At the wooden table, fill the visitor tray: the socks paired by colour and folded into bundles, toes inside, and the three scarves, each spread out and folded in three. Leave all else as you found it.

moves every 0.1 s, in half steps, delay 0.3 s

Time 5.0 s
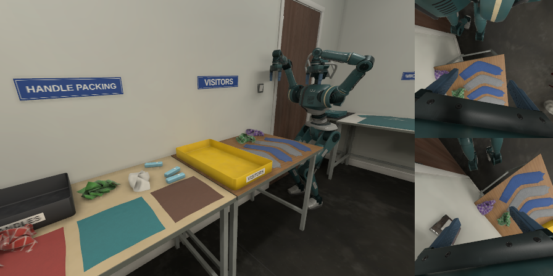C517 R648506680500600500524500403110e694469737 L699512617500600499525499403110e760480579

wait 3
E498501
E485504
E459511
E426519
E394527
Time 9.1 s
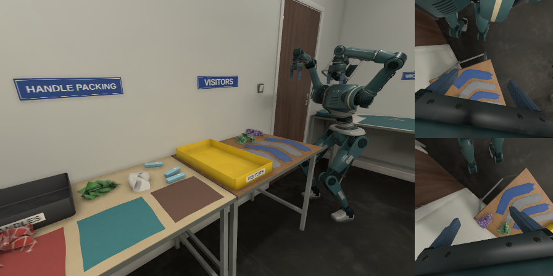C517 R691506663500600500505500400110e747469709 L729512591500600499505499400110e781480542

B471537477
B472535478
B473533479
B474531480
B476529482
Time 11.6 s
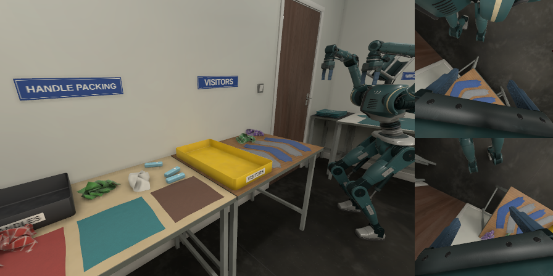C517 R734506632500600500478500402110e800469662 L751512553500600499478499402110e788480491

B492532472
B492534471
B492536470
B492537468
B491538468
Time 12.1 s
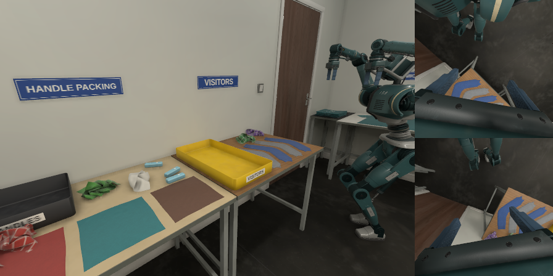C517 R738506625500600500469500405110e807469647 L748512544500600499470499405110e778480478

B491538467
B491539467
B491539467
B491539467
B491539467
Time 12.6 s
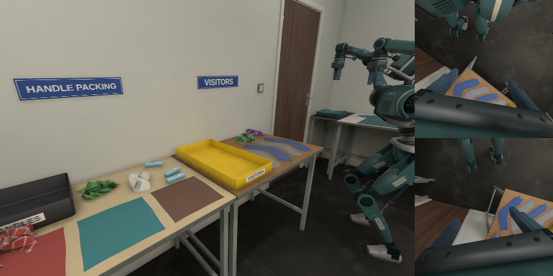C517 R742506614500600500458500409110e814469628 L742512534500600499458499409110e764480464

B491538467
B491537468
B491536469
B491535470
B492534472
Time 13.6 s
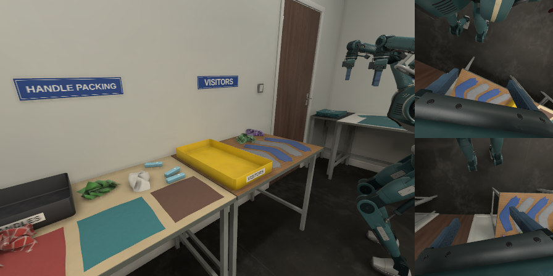C517 R747506593500600500437500422110e819469590 L727512514499600499437499422110e733480443

B495521483
B495518485
B496515487
B497512490
B498509493
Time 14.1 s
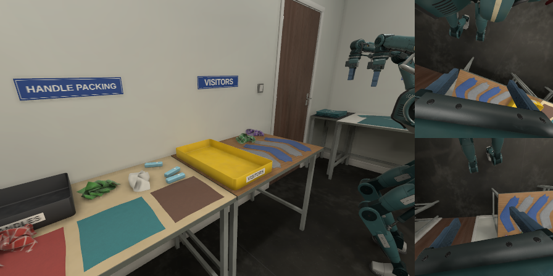C517 R747506586500600500432500427110e819469578 L721512509499600500432499427110e722480438

B499505495
B499502497
B500502499
B501503500
B501506499
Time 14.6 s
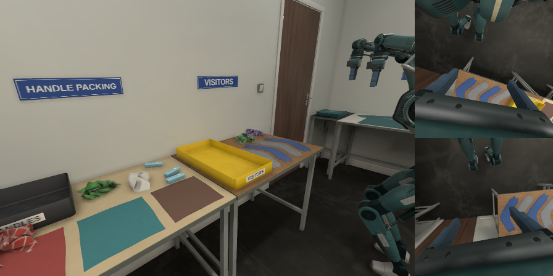C517 R747506584500600500430500429110e819469574 L720512508499600500430499429110e718480436

B501509499
B502512498
B503514498
B504516497
B504519497
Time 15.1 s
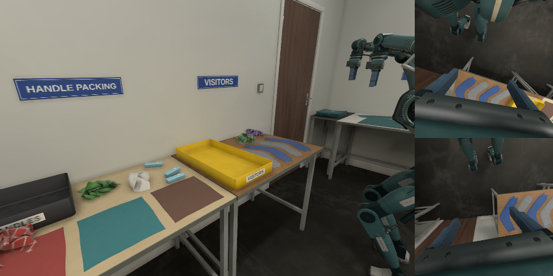C517 R745506582500600500429500429110e816469572 L717512507499600499430499429110e715480434

B504522497
B505524497
B505526496
B506527495
B506529495
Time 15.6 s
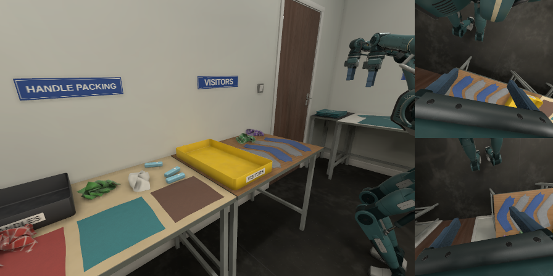C517 R737506577500600500429500430110e808469566 L708512502499600500429499430110e705480429

B507531495
B507533495
B507535495
B507536495
B507537494
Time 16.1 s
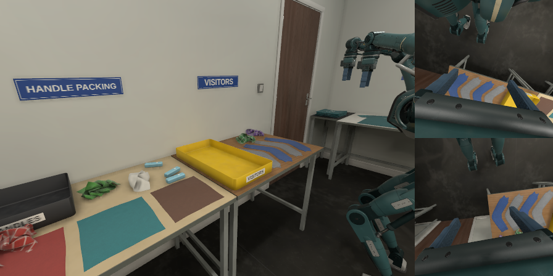C517 R723506569500600500427500431110e795469557 L693512494499600500427499431110e690480422

B508538494
B508538494
B508538494
B508539494
B508540494
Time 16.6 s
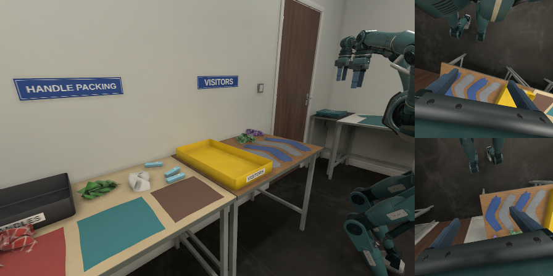C517 R709506560500600500426500433110e779469545 L677512485499600500426499433110e670480413

B508539494
B508538494
B508538494
B508538494
B508537494
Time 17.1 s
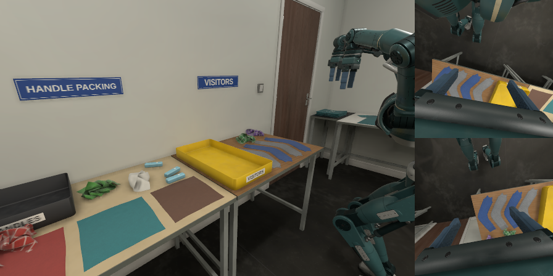C517 R692506550500600500424500435110e762469534 L659512476499600500424499434110e650480404

B508536495
B507535495
B507533495
B506531495
B506530495
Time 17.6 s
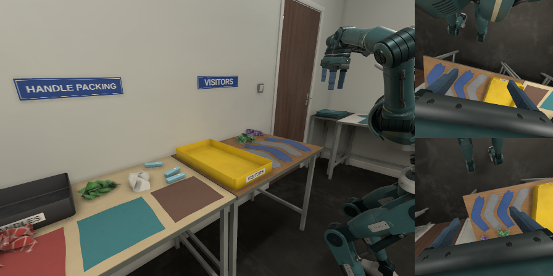C517 R674506540500600500423500436110e745469523 L639512468499600500423499436110e631480396

B506528496
B505526496
B505523496
B505521497
B504519497
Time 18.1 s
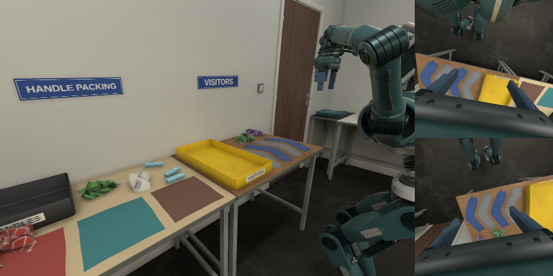C517 R662506534500600500422500438110e732469515 L626512462499600500422499437110e615480390

B503517497
B503514498
B502512499
B502509499
B501506499
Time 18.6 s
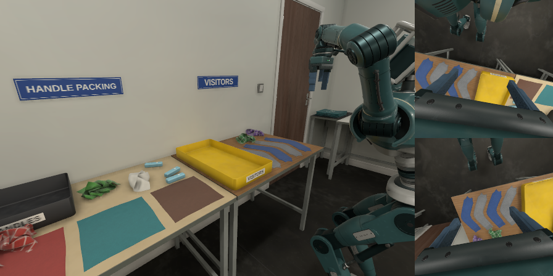C517 R653506529500600500421500439110e723469511 L616512458499600500421499438110e605480386

hold
hold
hold
hold
hold
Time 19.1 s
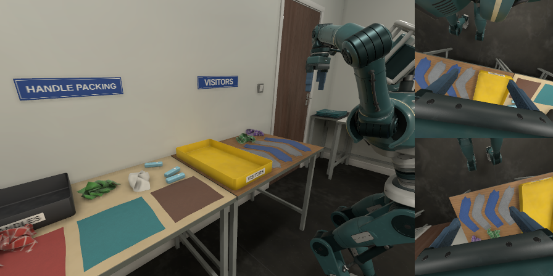C517 R651506528500600500421500439110e721469509 L613512457499600500421499439110e603480385

B502499500
B511494500
B523487500
B535481500
B544476501
B550472501
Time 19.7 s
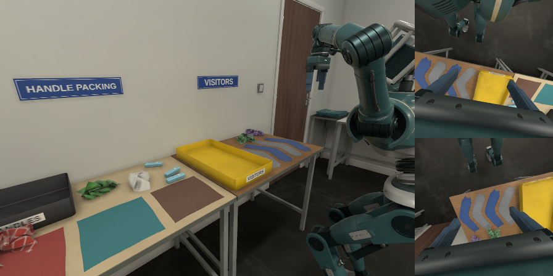C517 R650505531500600500421500439110e720469514 L613512459499600500421499439110e602480391

B552471501
B550472500
B545475500
B538479500
B527485501
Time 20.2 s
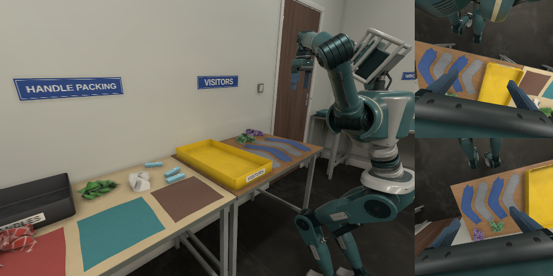C517 R645506564500600499421500439110e715469545 L608512492499600499421499438110e598480421

B515492501
hold
hold
hold
hold
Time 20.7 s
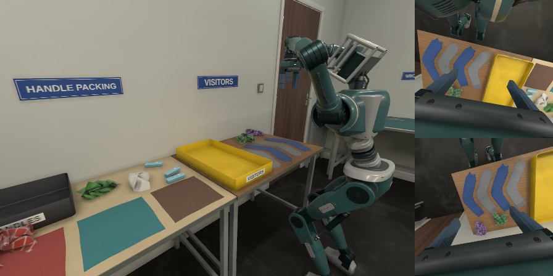C517 R642506578500600499421500438110e713469559 L605512507499600499421499438110e595480435

hold
hold
hold
R500504500 L500504500
R500516500e500516500 L500516500e500516500
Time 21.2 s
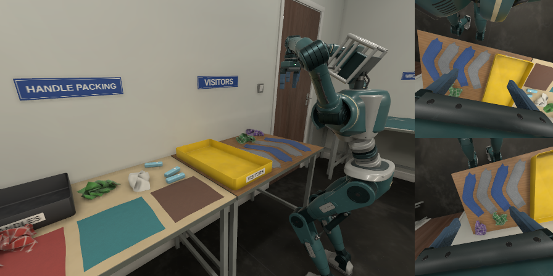C517 R643506577500600500421500438110e713469559 L606512506499600500421499438110e595480435

R500532500e500534500 L500532500e500534500
R500544500e500542500 L500544500e500544500
R500550500e503542502 L500550500e498544499
R500548500e503542502 L500548500e498542499
R500542500e500540500 L500542500e500542500
R500536500e498540499 L500536500e502540501
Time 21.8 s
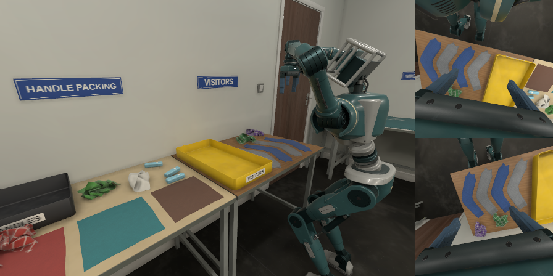C517 R643514577500600500421500438110e713477559 L606520506499600500421499438110e595489434

R500524500e495538496 L500524500e503534502
hold
hold
hold
hold
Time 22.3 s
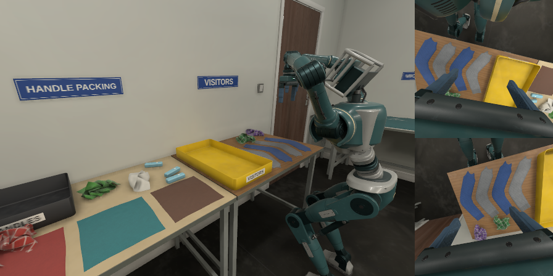C517 R643523578500600500421500438110e713486559 L606529506499600500421499438110e595498435

hold
E500495
E500478
E500459
E500450
E500462
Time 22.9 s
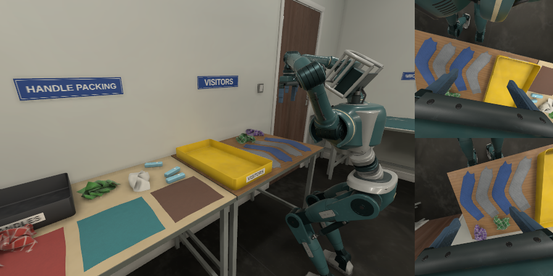C517 R643523578500600500421500438110e713486559 L606529506499600500421499438110e595498435

hold
hold
hold
hold
hold
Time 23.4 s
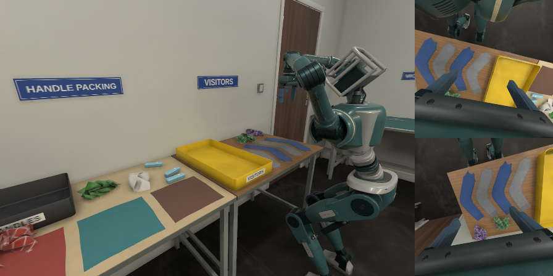C517 R643523578500600500421500438110e713486559 L606529506499600500421499438110e595498435

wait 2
R499502502500502500500
R498506503500504500500
R496512509500510500500e498506513
R492518514500516500500e496510522
R490524520500520500500e492514527
R489528522501524498500e491516531
R486534525501532498500e491520536
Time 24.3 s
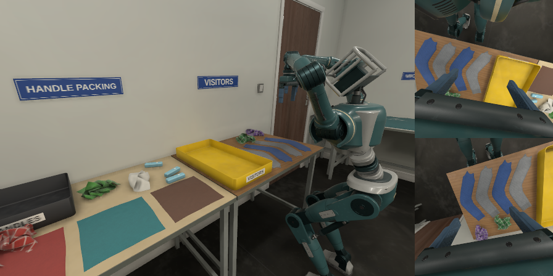C517 R642525579500600500418500443110e712487561 L606529506499600500421499438110e595498435

R483540530502536501500e491526541
R482546534500540503500e492532544
R481550535500546503500e491534548
R479554537500550503500e491540551
R480558540501552506500e493544552
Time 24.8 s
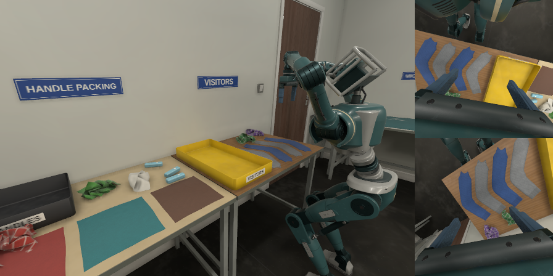C517 R637536587500600500404501473110e709494571 L606529506499600500421499438110e595498435

R479560541500556507500e496550552
R479560541498560509500e496554552
R479562541498562509500e497558550
R482564544497564510500e501560548
R483566545496568512500e503564545
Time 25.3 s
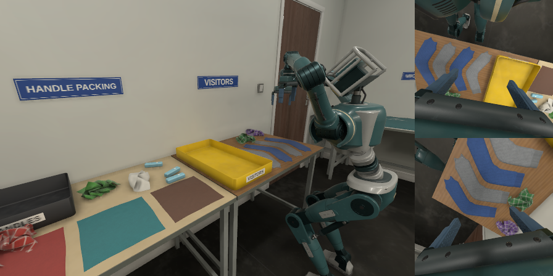C517 R631552598496600501403496524110e707507586 L606529506499600500421499438110e595498435

R483566545496568512500e504566541
R486564545496568512500e507566538
R491562546495568514500e511566536
R493560545493568512500e513564530
R496558545492566514500e513562525
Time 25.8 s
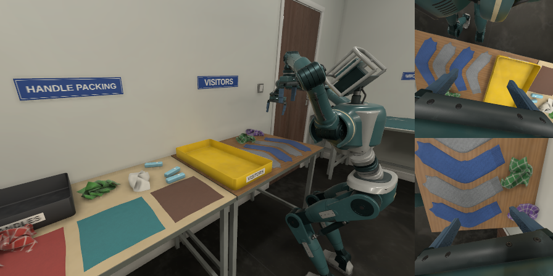C517 R627568609488599502432490573110e708524598 L606529506499600500421499438110e595498435

R500554543492564514500e516560522
R501550541493560512500e517558518
R504548538494556511500e515550514
R506544535494550511500e517544510
R507538533494546511500e517538508
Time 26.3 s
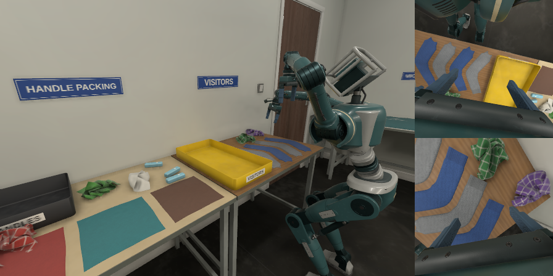C517 R626585622478597507496492600110e711541604 L606529506499600500421499438110e595497435

R508532529496540509500e515538506
R509528524497532508500e514530505
R508522519496526505500e510522503
R508516513498520503500e506518502
R504508508499512504500
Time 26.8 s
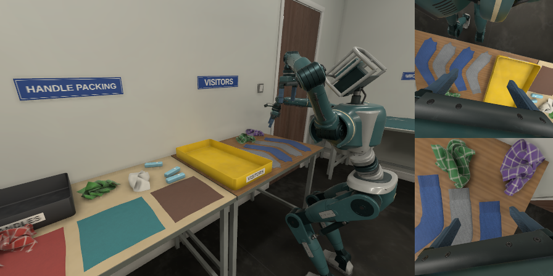C517 R628595630473595513536498593110e715552607 L606529506499600500421499438110e595497435

R500506503499504502500
hold
R500500500
hold
hold
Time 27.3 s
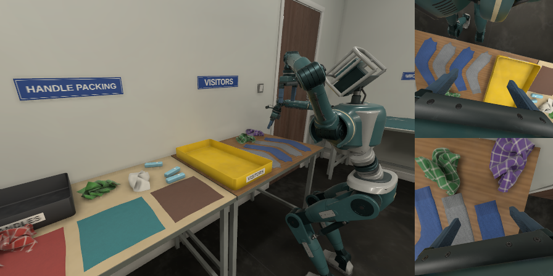C517 R629598632472595514546500589110e716554607 L606529506499600500421499438110e595498435

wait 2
L498500499500498500500
L497500498500494500500
L493500492502490501500
L490500490503486502500
L488500486503480502500
L483498482503474502500
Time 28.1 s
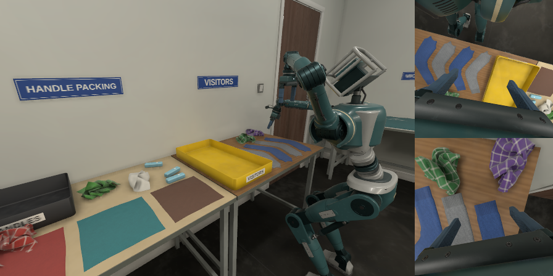C517 R629598632473595514546500589110e716554607 L605529505499600500425499434110e595498434

L480498480503468502500
L480500477506464502500
L478502473507460500500
L476502469507456500500
L475504466507454500500
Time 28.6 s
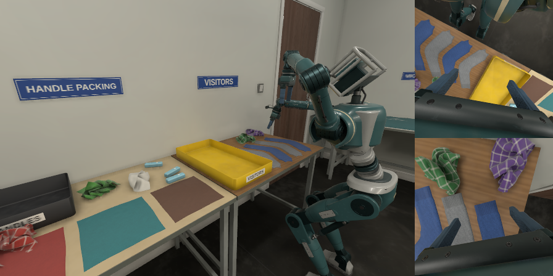C517 R629598632473595514546500589110e716554607 L600529499496600504447502415110e596501427

L475506466508450499500
L474508465508446499500e509526459
L475510463510444497500e510528457
L476514462511442496500
L475518463512438494500
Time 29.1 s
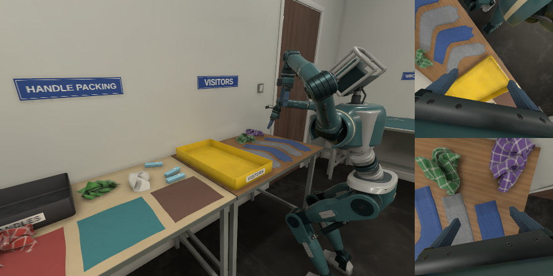C517 R629598632473595514546500589110e716554607 L593531489493599510493510401110e597508417

L475520466512438491500
L480524470513438490500
L482526471511436488500e492552471
L484530475511436486500e487554478
L485532481511438486500e485556481
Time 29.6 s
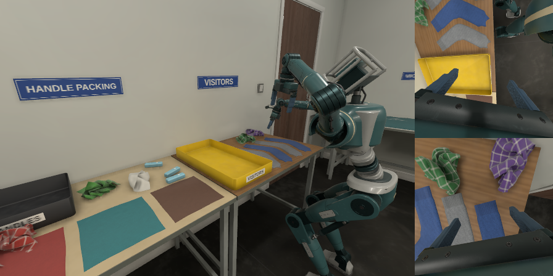C517 R629598632473595514546500589110e716554607 L587536480492598518545519413110e598519406

L487532488512438484500e484556485
L491534496512438484500e482556491
L493534500510440483500e480554497
L494532505508440483500e476548505
L497530510508442483500e473548509
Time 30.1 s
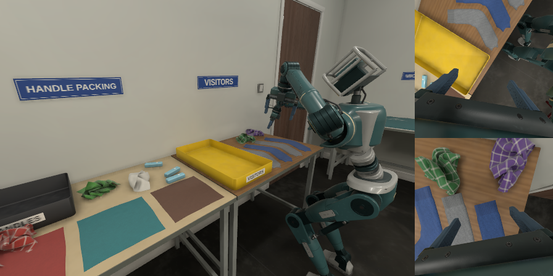C517 R629598632473595514546500589110e716554607 L583545475494596526588517457110e593535401

L501528516508444483500e470544517
L503526522508446486500e469538521
L505524526507446488500e468532526
L507520528507448488500e465528533
L508516529506450489500e463522535
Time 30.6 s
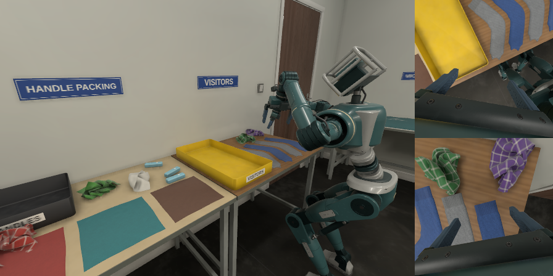C517 R629598632473595514546500589110e716554607 L583553479493595531599504511110e586548404

L509512532506450492500e465510539
L511508531508450493500
L513506530510452497500e474500541
L513502530508452499500
L513500530510454500500e475490546
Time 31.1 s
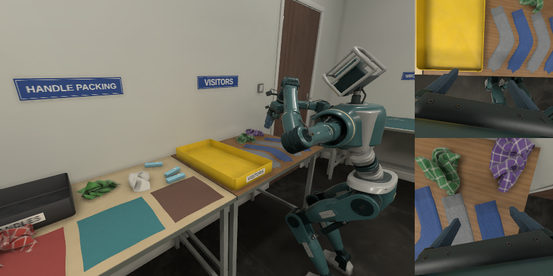C517 R629598632473595514546500589110e716554607 L585557487486594532583493556110e577552414

L518502539507472498500e483474540
L535508557498504493500e477466553
L548514569489528492500e472464579
L555518567486534492500e475468586
L556520558486532492500e482472584
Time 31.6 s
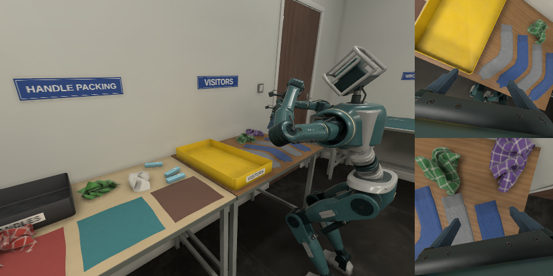C517 R629598632473595514546500589110e716554607 L590558498480593531565489576110e569548428

L556522552486528492500e487476580
L555522547485526494500e491478578
L554522538485524494500e497478573
L551522531486522495500e502480567
L547522528487520498500e504482564
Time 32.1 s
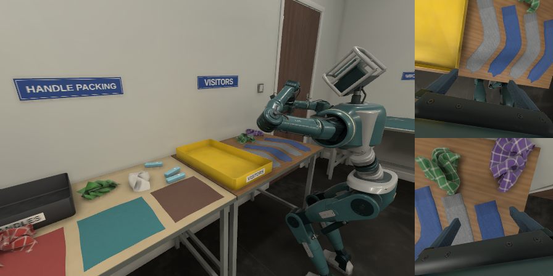C517 R629598632473595514546500589110e716554607 L606565516495598520584493554110e564540451

L545522524488518499500e508482559
L541522519488516499500e510484553
L536520515490512500500e509488547
L532518511491510498500e510490540
L528516509491510498500e511490536
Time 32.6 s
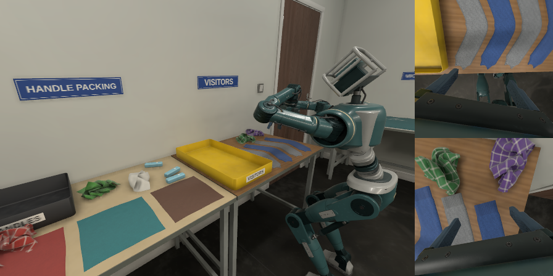C517 R629598632473595514546500589110e716554607 L618571523500600508592497539110e565534469

L524514508493510500500e510490530
L518512506494506501500
L515508504497504500500
L512506501497504500500
L507504500
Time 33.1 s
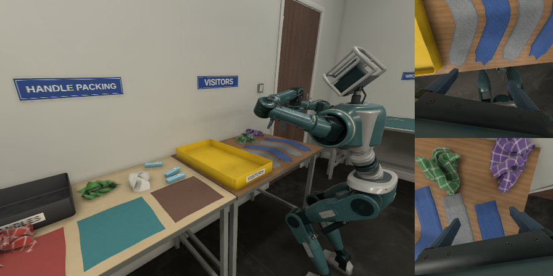C517 R629598632473595514546500589110e716554607 L625574526500600501595499532110e568532478

L502502501
hold
hold
R500502500500500500487 L531512529500504500487
R499504502500500500476 L562524557500506500476
R500510503 L573530566498508499500
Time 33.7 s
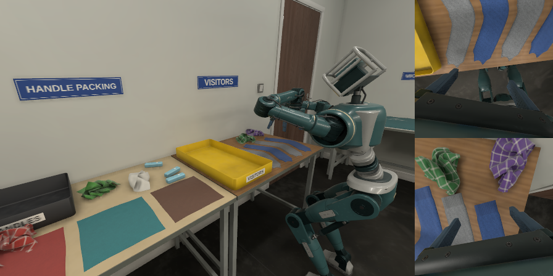C517 R629598632473595514546500589110e716554607 L626575526500600500595500531110e568532481

R499510502500500500480 L568530559500508500481
R497510500 L565532557501506498500
R499514502500500500490 L562536557501506498490e552502567
R499518502 L560538553501506498500e551508561
R500518500500500500492 L558538549501504498493
